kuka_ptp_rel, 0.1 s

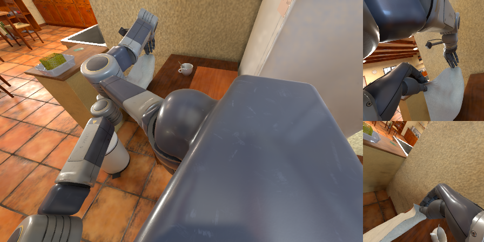R joints 31 96 80 55 -62 -57 -39, 447 -772 209, 11 -22 -97, 57 -79 25, 0, tips 13 43 124, 17 56 125, 3 54 125, -12 48 122, -27 50 109. L joints -49 75 -58 32 -26 -15 97, 439 -506 209, 25 -78 -57, -48 41 -78, 0, tips 11 -42 125, 22 -52 126, 4 -54 128, -12 -47 122, -28 -48 110. Torso joints 607. Camera 56 -78 534, 17 -62 -76, -96 -27 0

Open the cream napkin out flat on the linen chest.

R: PTP_REL {A1 -0.06, A2 -0.01, A3 -0.02, A4 -0.02, A5 -0.05, A6 0.03, A7 0.06}
L: PTP_REL {A1 0.05, A2 -0.01, A3 0.00, A4 0.01, A5 -0.01, A6 0.03, A7 0.03}
